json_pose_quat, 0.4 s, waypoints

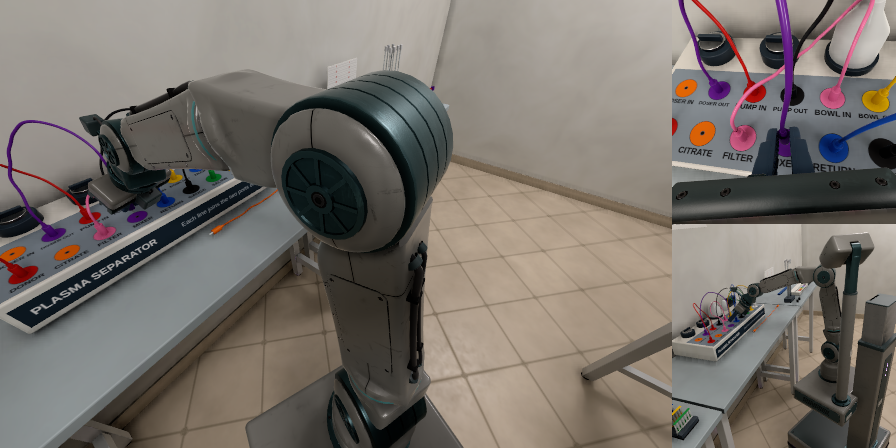R 552 276 127, 58 41 -70, 57 -82 -1, 12. Base. Camera -5 110 452, 64 -35 -69, -49 -87 0
{"arm": {"position": [0.552, 0.276, 0.127], "rotation": [0.120, -0.881, -0.276, -0.365], "gripper": 0.012}, "base": [0.000, 0.000, 0.000]}

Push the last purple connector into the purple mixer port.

{"arm": {"position": [0.555, 0.277, 0.110], "rotation": [0.120, -0.881, -0.276, -0.364], "gripper": 0.000}}
